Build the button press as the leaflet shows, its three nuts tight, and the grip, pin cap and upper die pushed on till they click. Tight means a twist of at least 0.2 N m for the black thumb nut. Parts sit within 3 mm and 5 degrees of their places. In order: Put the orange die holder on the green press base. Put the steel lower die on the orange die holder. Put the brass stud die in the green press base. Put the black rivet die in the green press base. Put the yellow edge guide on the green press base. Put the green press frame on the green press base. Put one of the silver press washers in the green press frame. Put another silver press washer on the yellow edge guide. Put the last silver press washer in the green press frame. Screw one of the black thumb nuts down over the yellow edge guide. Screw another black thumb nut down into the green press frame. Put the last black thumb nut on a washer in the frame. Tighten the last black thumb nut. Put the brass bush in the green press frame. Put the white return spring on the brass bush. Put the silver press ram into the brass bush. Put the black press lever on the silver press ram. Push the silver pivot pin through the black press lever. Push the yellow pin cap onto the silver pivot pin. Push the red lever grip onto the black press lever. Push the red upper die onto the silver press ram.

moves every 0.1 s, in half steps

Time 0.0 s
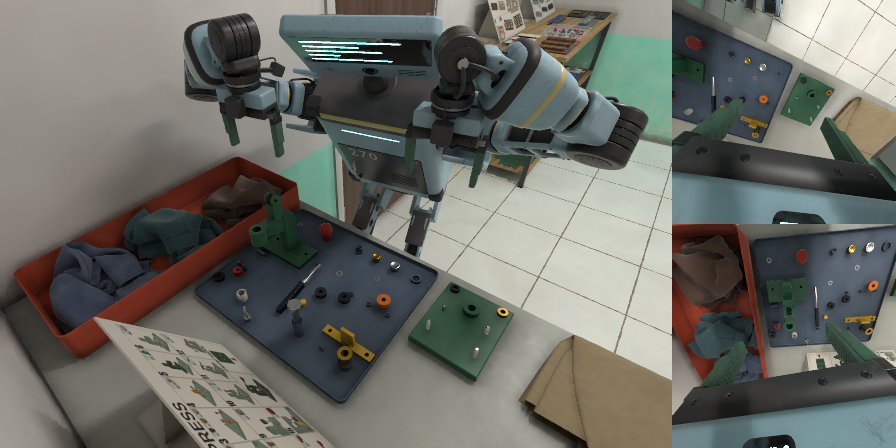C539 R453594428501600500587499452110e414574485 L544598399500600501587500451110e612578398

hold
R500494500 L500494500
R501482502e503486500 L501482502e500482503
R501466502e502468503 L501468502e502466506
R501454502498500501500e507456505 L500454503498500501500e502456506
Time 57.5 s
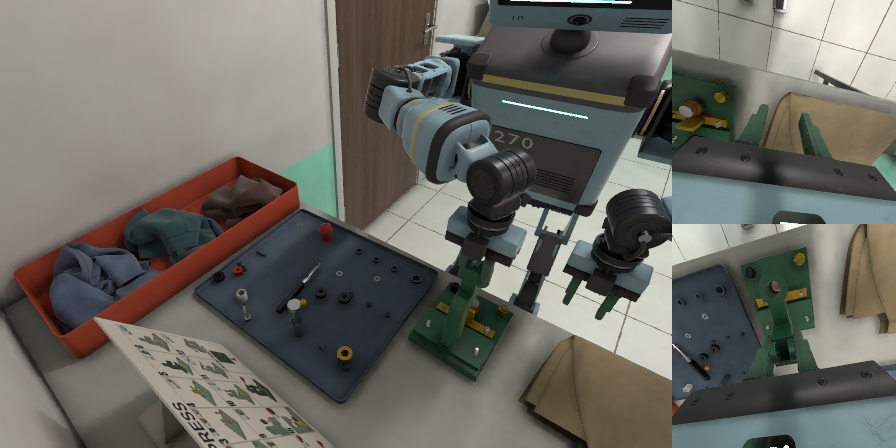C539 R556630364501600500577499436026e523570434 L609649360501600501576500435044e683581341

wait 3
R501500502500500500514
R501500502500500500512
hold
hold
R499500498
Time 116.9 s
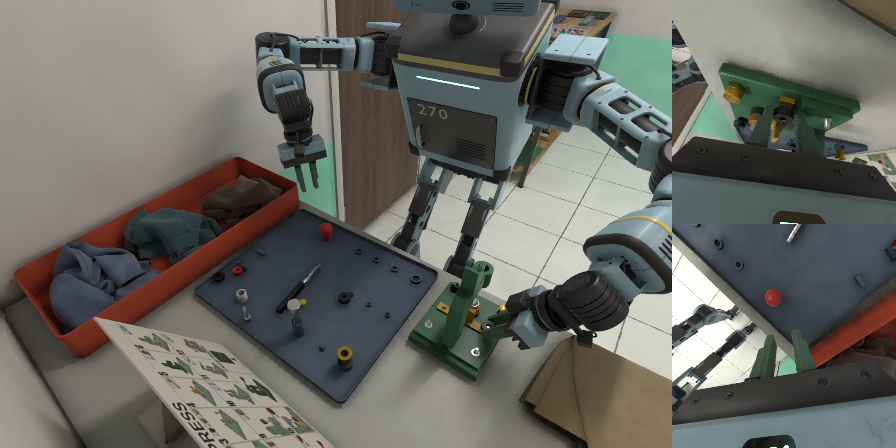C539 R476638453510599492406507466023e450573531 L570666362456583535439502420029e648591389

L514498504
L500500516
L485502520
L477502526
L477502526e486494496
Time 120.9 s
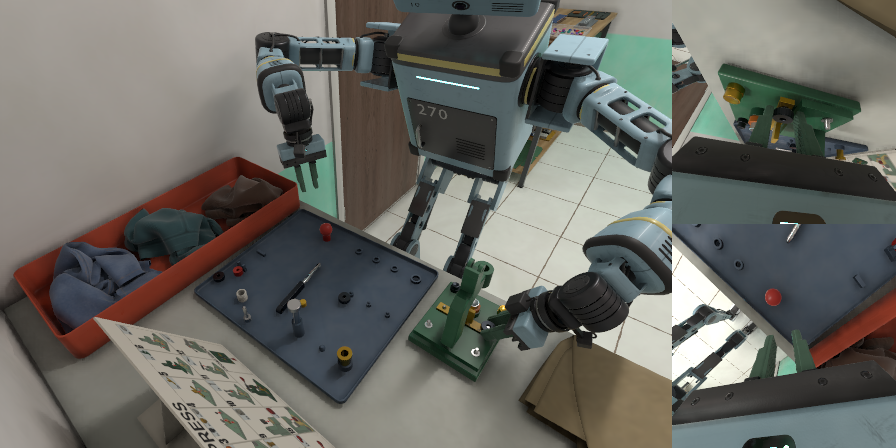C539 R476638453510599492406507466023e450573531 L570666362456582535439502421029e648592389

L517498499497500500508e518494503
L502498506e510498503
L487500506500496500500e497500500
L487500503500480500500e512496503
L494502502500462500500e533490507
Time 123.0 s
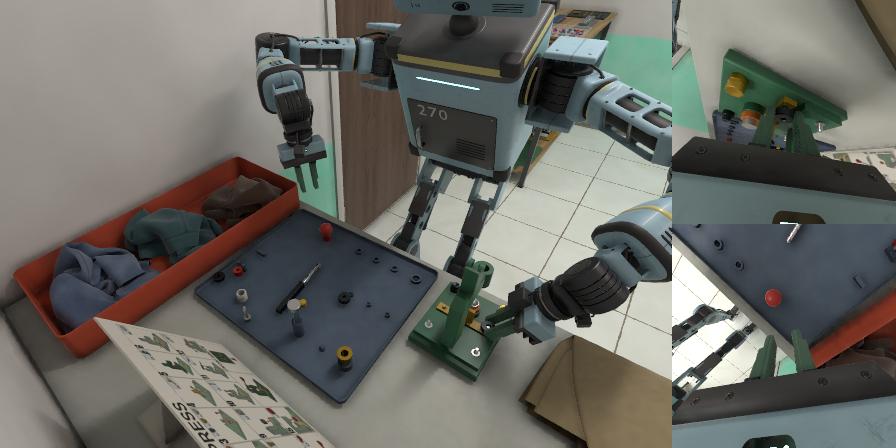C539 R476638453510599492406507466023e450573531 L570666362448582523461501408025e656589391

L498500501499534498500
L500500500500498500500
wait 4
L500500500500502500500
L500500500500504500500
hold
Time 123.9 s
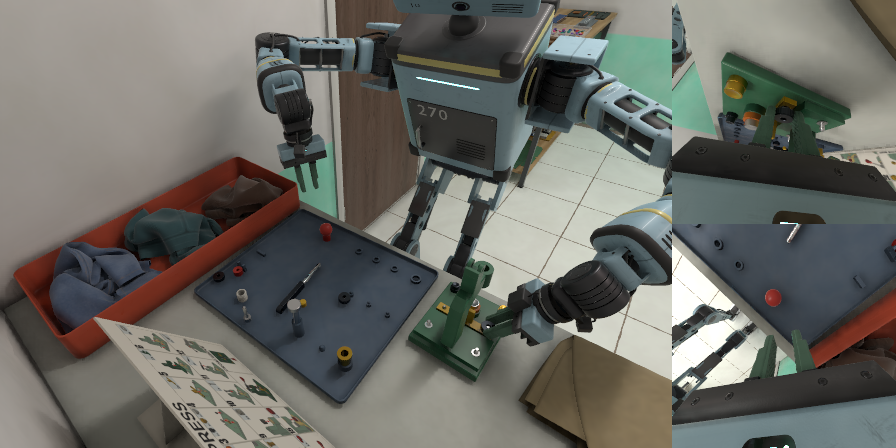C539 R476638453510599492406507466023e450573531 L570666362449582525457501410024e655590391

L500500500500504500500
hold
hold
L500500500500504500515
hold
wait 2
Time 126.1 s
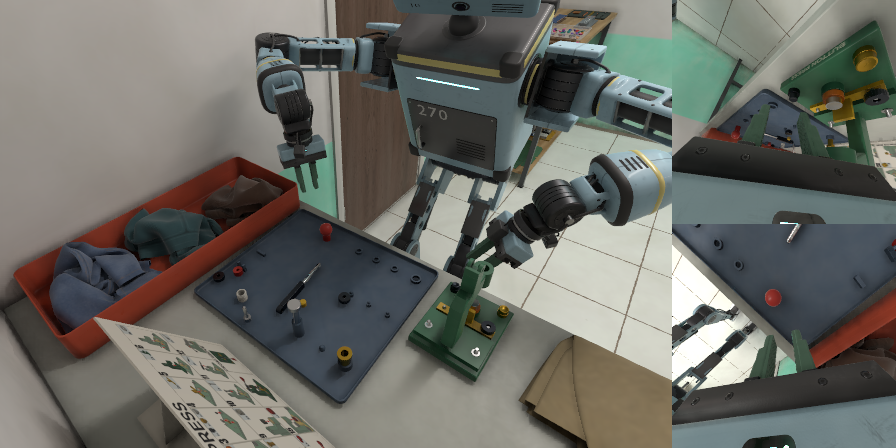C539 R476638453510599492406507466023e450573531 L566654395444583507489501401039e669583396

L427500527503464500500e436522472
L421502530501462502500e419536472
L411498533500460500500e399526470
L406500536500460500500
L406500536500464500500
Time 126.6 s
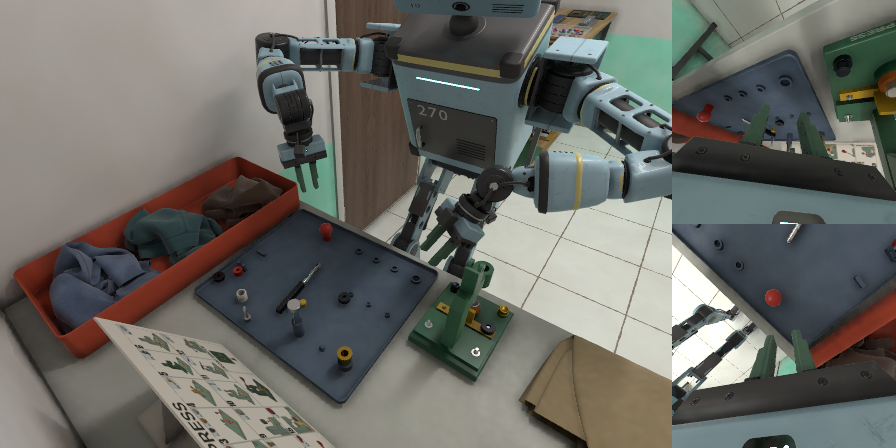C539 R476638453510599492406507466023e450573531 L542654404445583487524501403039e644590388

L408502532500466500500
L411504523500468500500
L413512497500472500500e398514513
L416520472498476501500e411512517
L419526452498478501500e424516520
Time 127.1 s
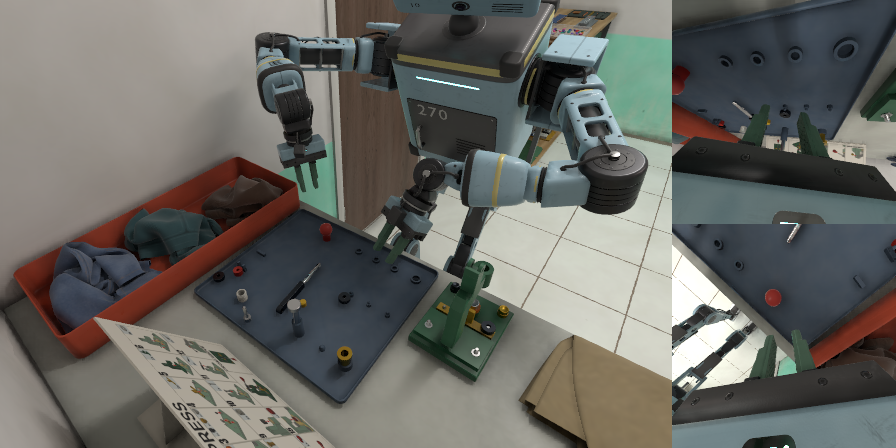C539 R476638453510599492406507466023e450573531 L517657405451583472551501414039e613595390

L421530443500480500500e432520524
L423528439501482502500e436518526
L434526446500484500500e442516526
L452520459498488501500e453512522
L468510472498492501500
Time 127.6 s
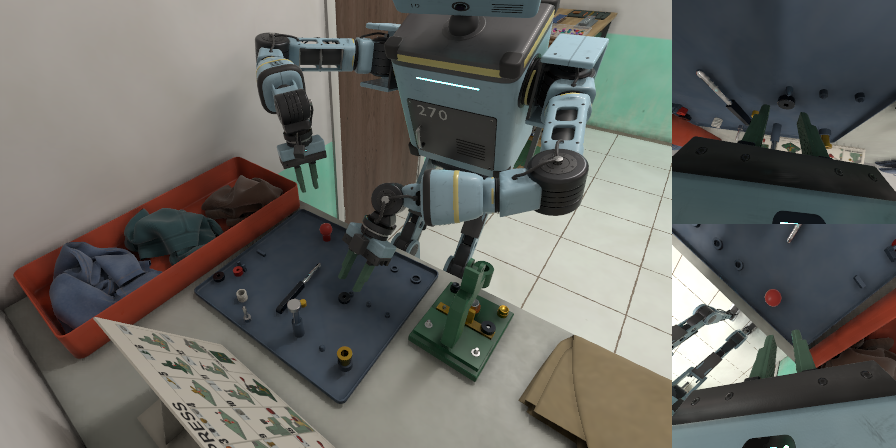C539 R476638453510599492406507466023e450573531 L498664391457583464564501423039e596600396

L486504486
hold
hold
L502504499
L500510497500498500500
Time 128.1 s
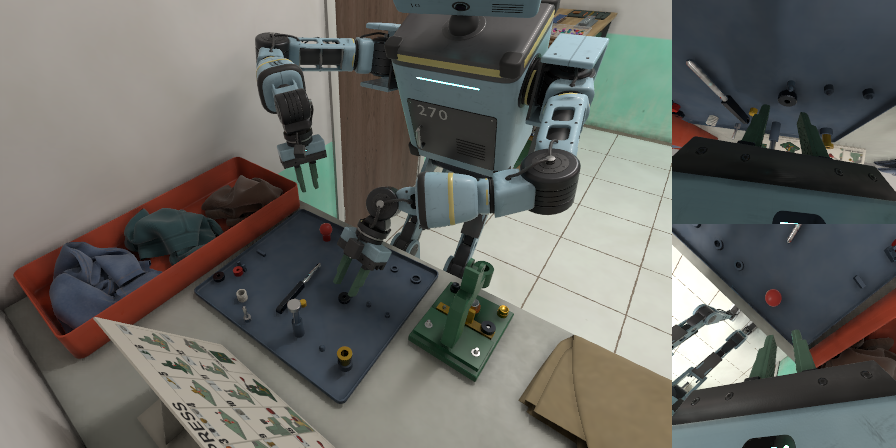C539 R476638453510599492406507466023e450573531 L497665390457583464565501424039e594600397

L499518496
L499524496497498500500
L500526497
L500526500
L500520500
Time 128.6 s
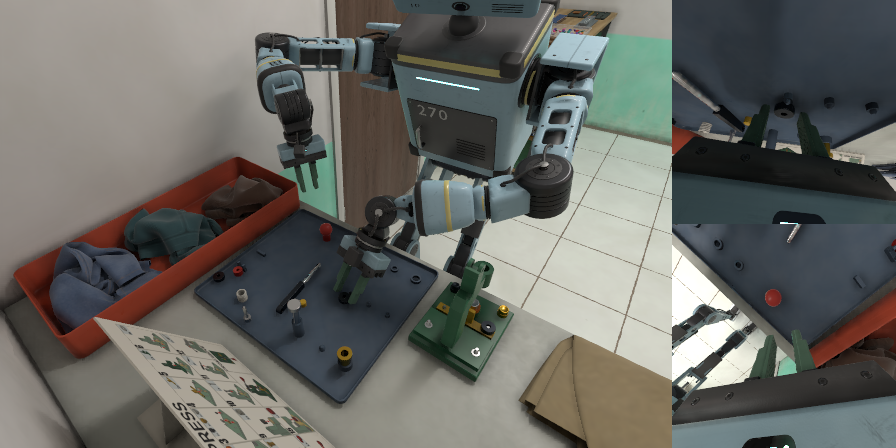C539 R476638453510599492406507466023e450573531 L496671389458582462567500425039e593604399

L500512500
hold
hold
L500500500500500500460
hold
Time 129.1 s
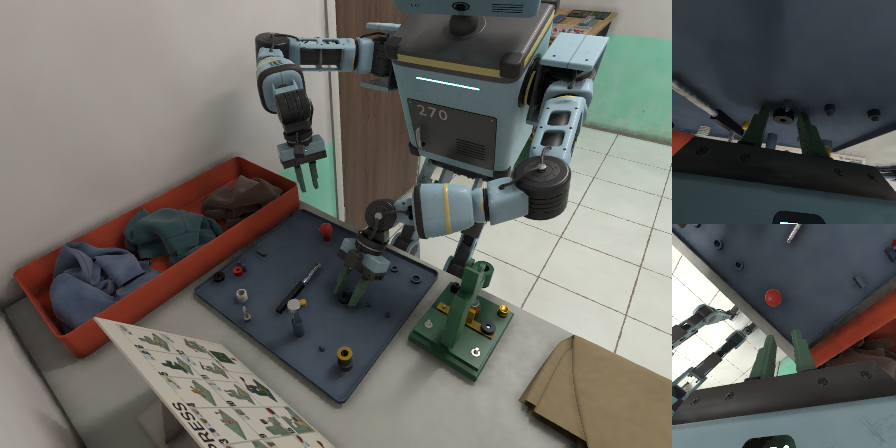C539 R476638453510599492406507466023e450573531 L496673389458582462567500425037e593605399

hold
hold
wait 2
L500492500
L500482500
L503460500
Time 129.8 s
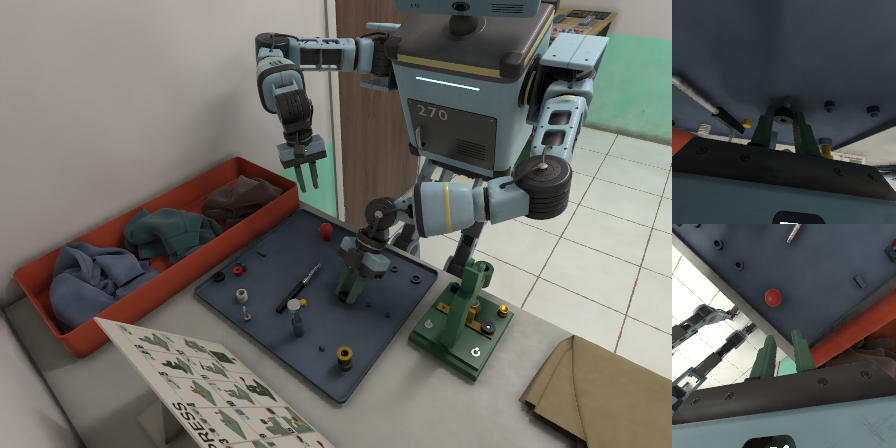C539 R476638453510599492406507466023e450573531 L496671389458582462567500425026e593604399

L506442501e510464487
L512424503e516454482
L518412503e521450481
L521404504e523448481
L522400505e523446484
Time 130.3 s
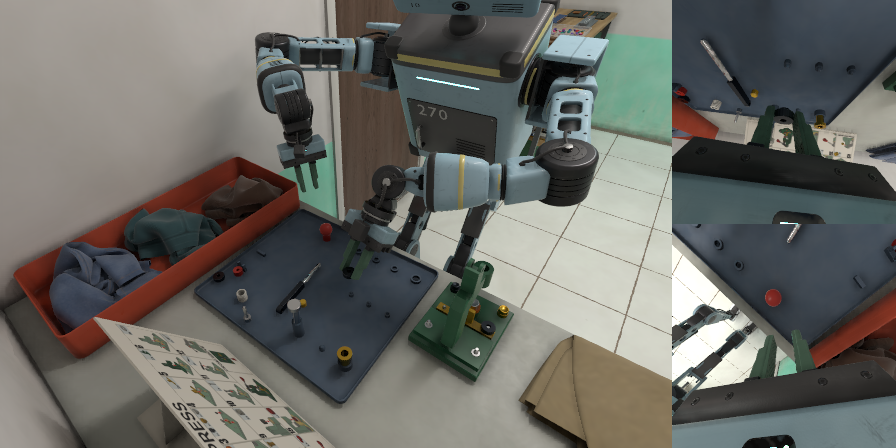C539 R476638453510599492406507466023e450573531 L500649389458582462567500425026e598592394

L524400504e523448487
L524400504e523448490
L522404505e518450493
L519410505e519452495
L514434504
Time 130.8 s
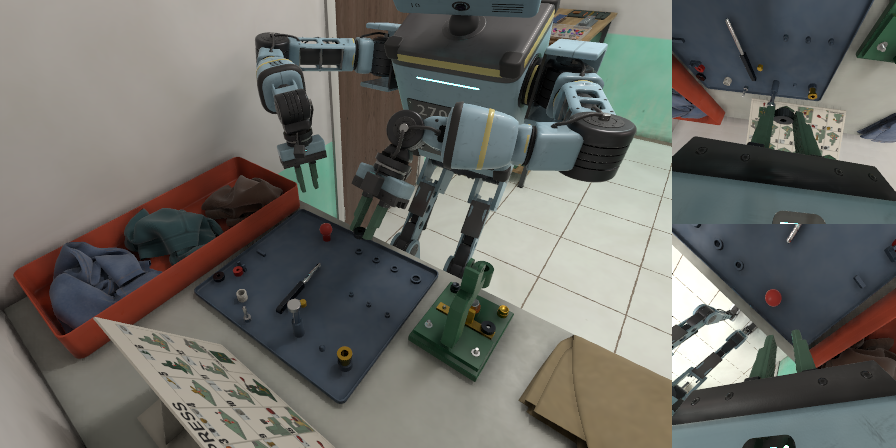C539 R476638453510599492406507466023e450573531 L506623391458582462567500425026e604578391

L508458501
L504482499
hold
L500500500
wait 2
B505504506
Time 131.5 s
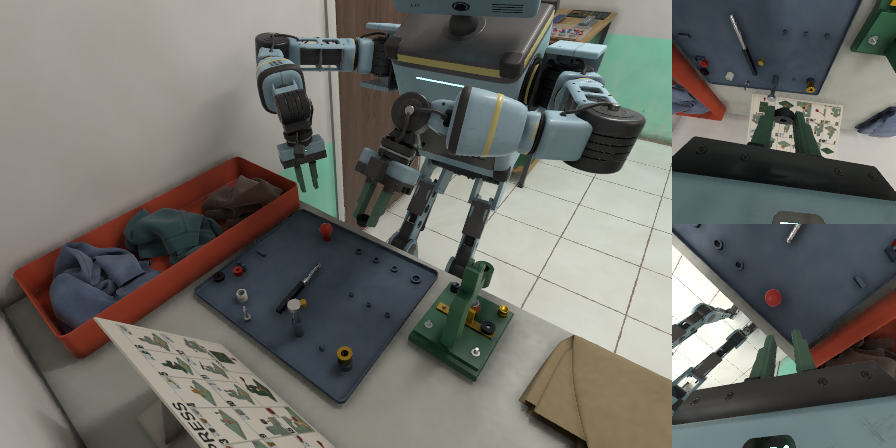C539 R476638453510599492406507466023e450573531 L507617391458582462567500426026e605575391

B514511515
B524518526
B532525535
L499504493 B537530542
B541533546
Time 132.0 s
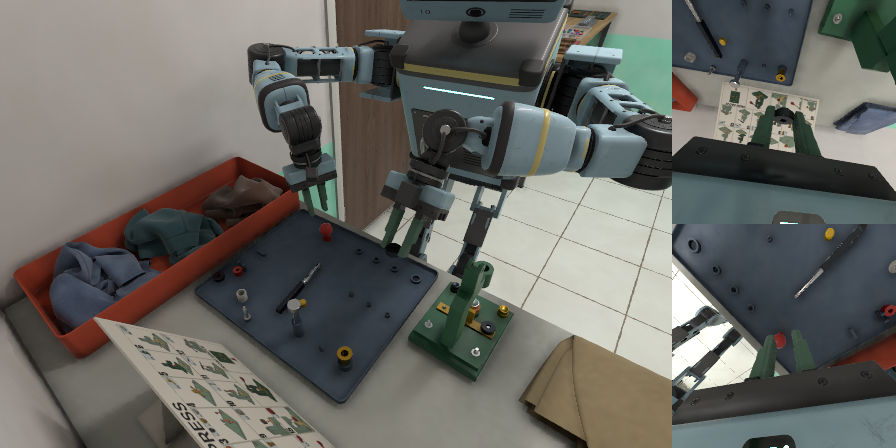C539 R484638424511599493410507456023e450573499 L522617365462582458574500433026e619575376

B543534548
B542533547
B538531544
B533526538
B526520530
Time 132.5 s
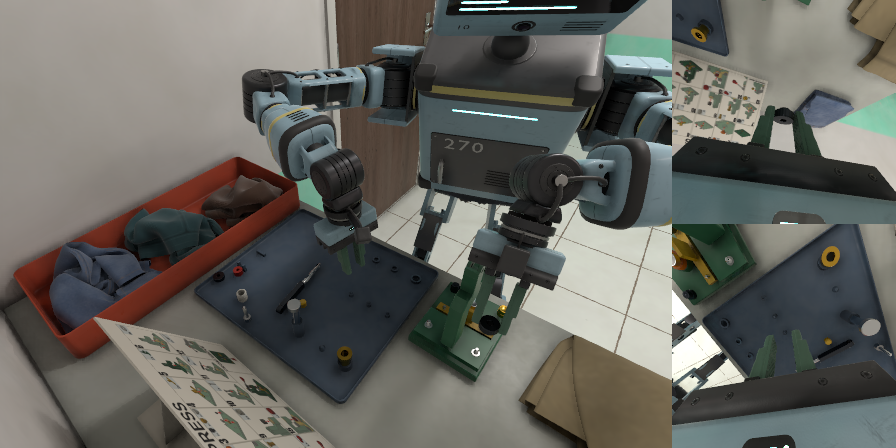C539 R504638378512599496419507441023e458573447 L552617327470582452585500447026e645575355

B518514520
B508507509
hold
hold
hold
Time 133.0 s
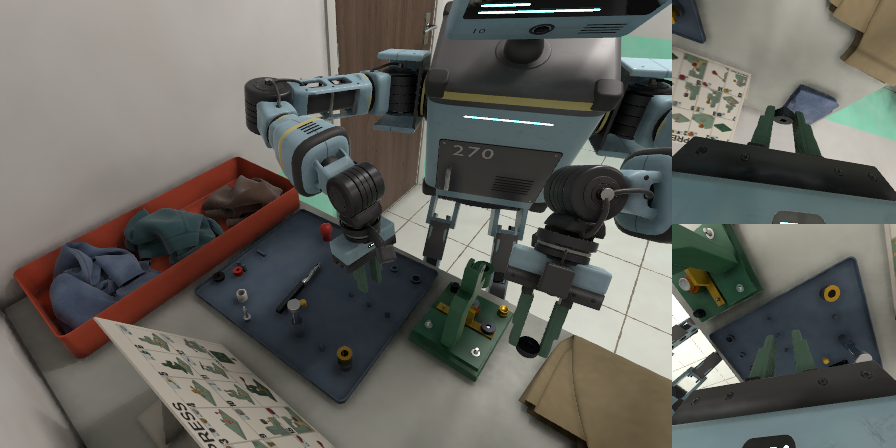C539 R510638370512599496422507438023e461573436 L559617321472582451587500450026e652575351

hold
hold
hold
hold
hold
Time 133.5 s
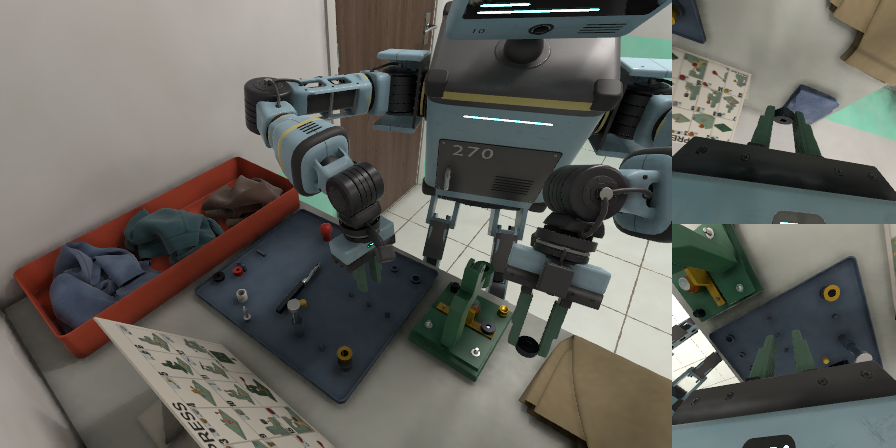C539 R510638370512599496422507438023e461573436 L559617320472582451587500450026e652575351

hold
L500514510500508500500
L500530523500518500500
L502554537500530500500
L502574550500540500500
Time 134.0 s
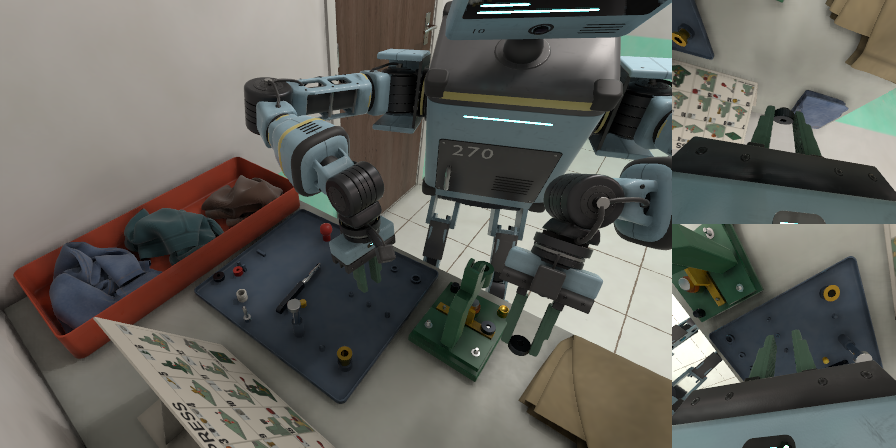C539 R510638370512599496422507438023e461573436 L559624325466582455579500439026e655579351

L503586559500548500500e540544502
L504588563500550500500e539542504
L504590566501550502500e535546505
L504592566501550502500e526548507
L504584556500544500500e521540507
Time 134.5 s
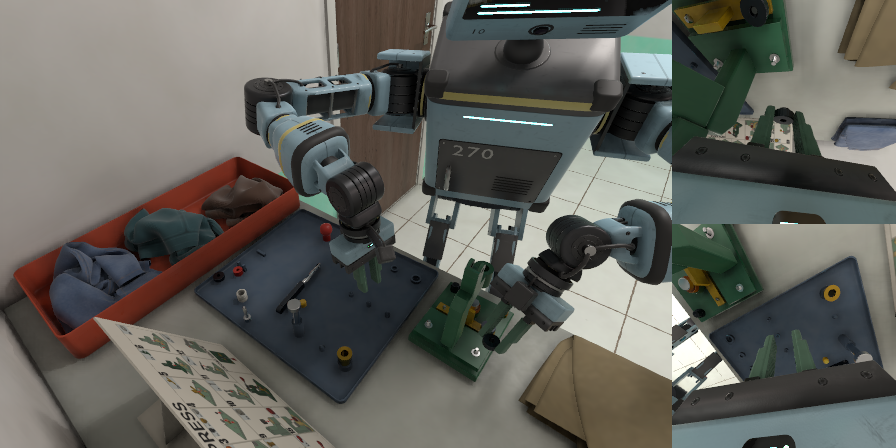C539 R510638370512599496422507438023e461573436 L560649343448582476543500410026e665592352

L502572544500536500500e512530506
L502552529500522500500
L503530513500510500500
L501512504
hold
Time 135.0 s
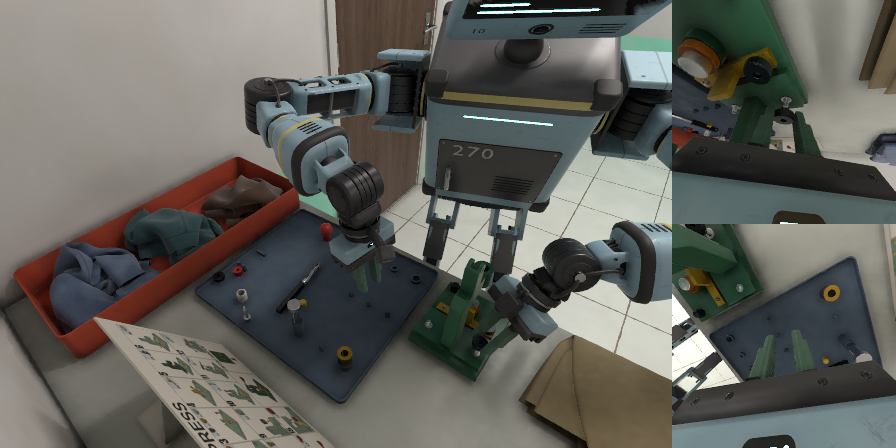C539 R510638370512599496422507438023e461573436 L560661350445582486525500403026e666598353

hold
hold
L499500498
L496502498
L496506498
L499508498
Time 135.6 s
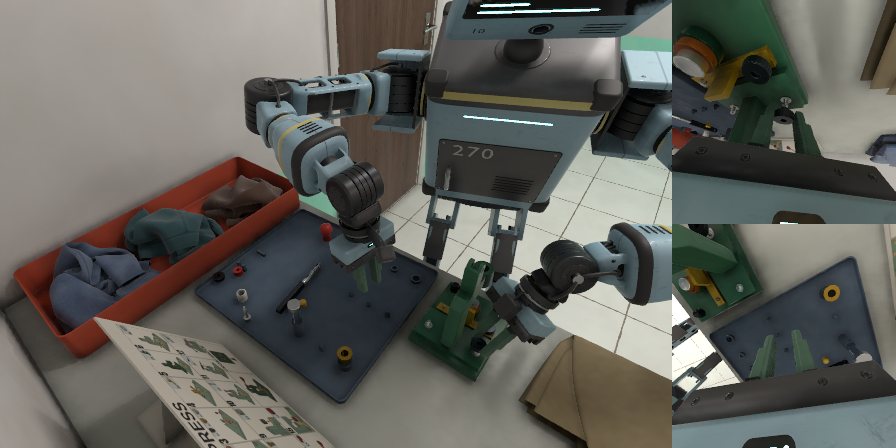C539 R510638370512599496422507438023e461573436 L559662349445582485525500403026e665598353

L500508500
L500508500
L500510500
L500510500
L500506500
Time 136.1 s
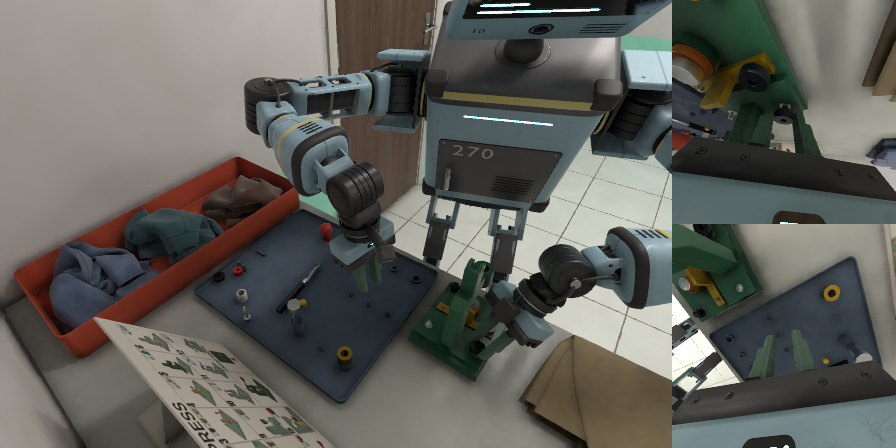C539 R510638370512599496422507438023e461573436 L560664350445582486525500403026e665600354

hold
hold
L499502498500512500500
L499502498500526500500
L499500498498536501500
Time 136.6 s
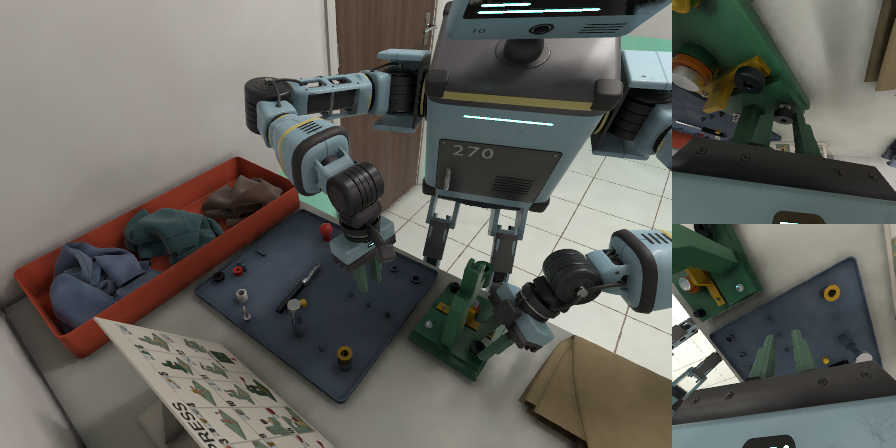C539 R510638370512599496422507438023e461573436 L560664350443582493512500401026e665598353

L499500498498540501500
L499500498500542500500
L499500498498542501500
L499500498498536501500
L499500498500530500514e489504499
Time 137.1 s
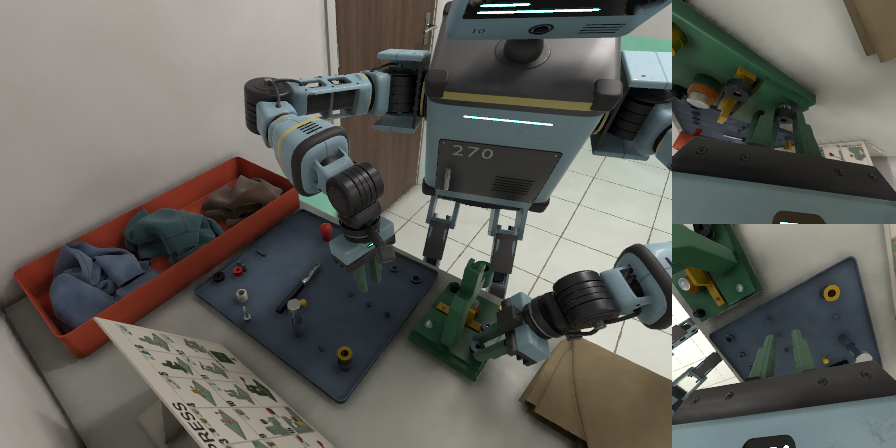C539 R510638370512599496422507438023e461573436 L560664350445582515475501403026e664597353

L499500498500518500500
hold
hold
L499500498498498501505
L500500500500500500494
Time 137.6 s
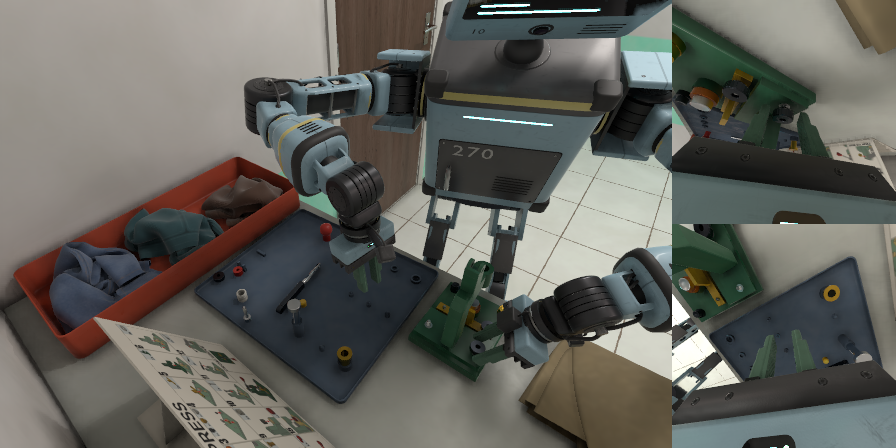C539 R510638370512599496422507438023e461573436 L559664349445582517470500405032e663597353

L500500500500500500500
hold
hold
L498500504
L495500509499498498500
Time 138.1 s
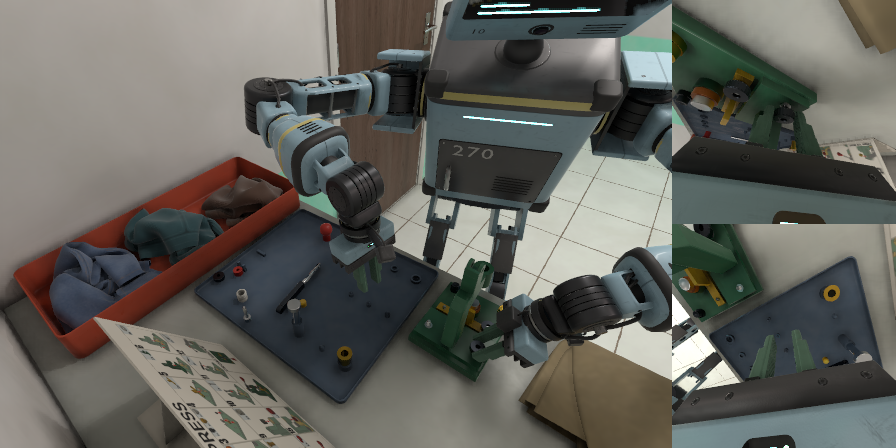C539 R510638370512599496422507438023e461573436 L559664350445582517470500405029e663597353

L487500513
L479500512
L481500502
L489500493
L507500487
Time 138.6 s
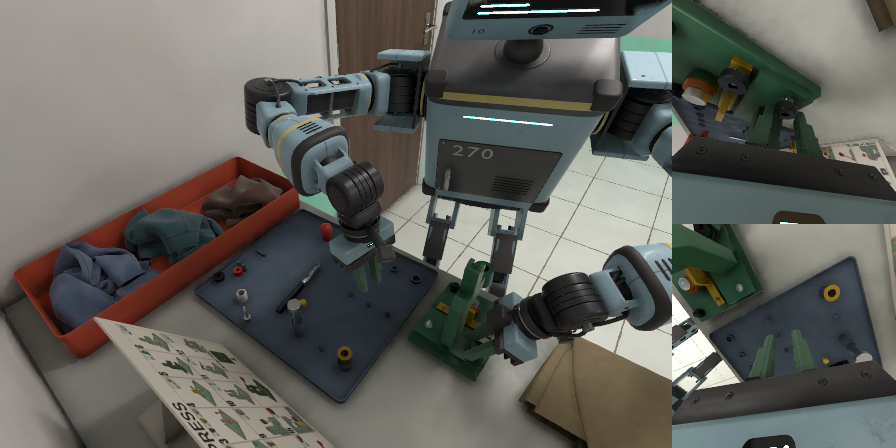C539 R510638370512599496422507438023e461573436 L556664351446582517470500405029e659598352

L522500485500500500500
L529500482
L527500486e522492503
L521500494
L511500507
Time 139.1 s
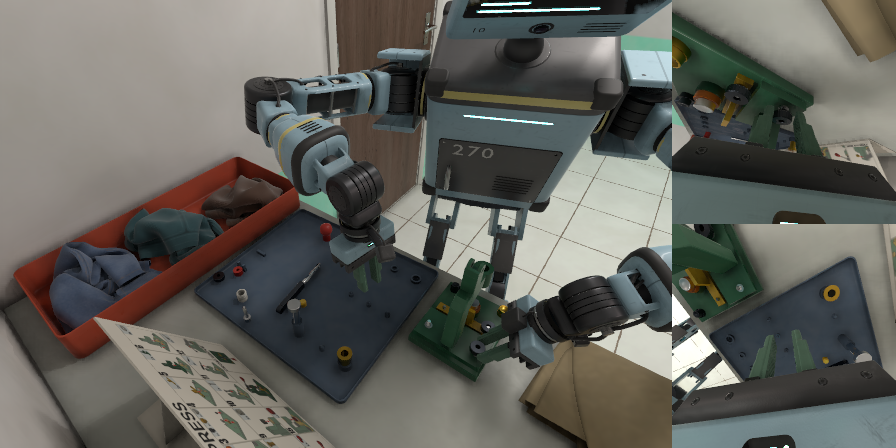C539 R510638370512599496422507438023e461573436 L562664349446582517470500404029e664597353

L494502512
L479500512
L473502514
L472502512
L478500502
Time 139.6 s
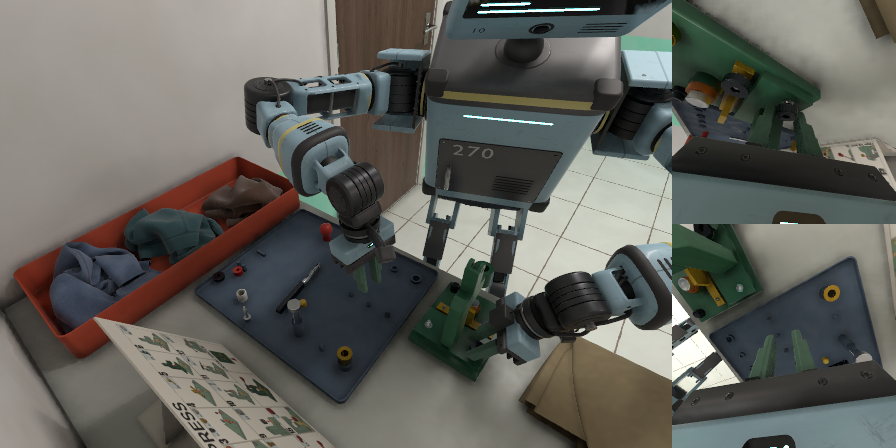C539 R510638370512599496422507438023e461573436 L556664351446582517471500404029e660597353

L489500493
L507500487
L523500484
L529500482
L529500485
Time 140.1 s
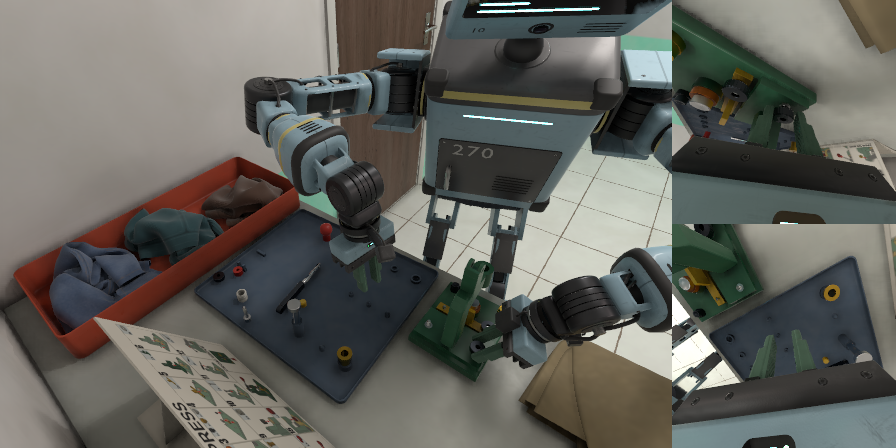C539 R510638370512599496422507438023e461573436 L560664349446582518470501405029e662598353

L521500494e518490501
L509500505
L493500511
L479500512
L473500514
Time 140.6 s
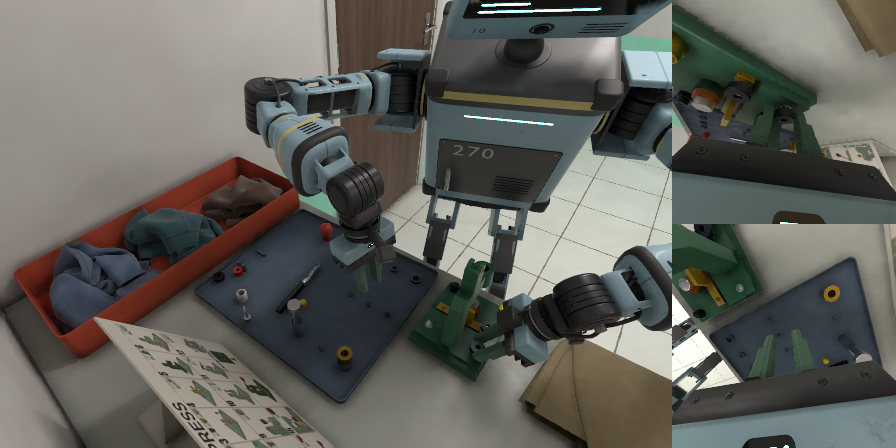C539 R510638370512599496422507438023e461573436 L559664350446582517471500404029e663597353

L472500512
L480500503
L489500493
L507500487
L522500485
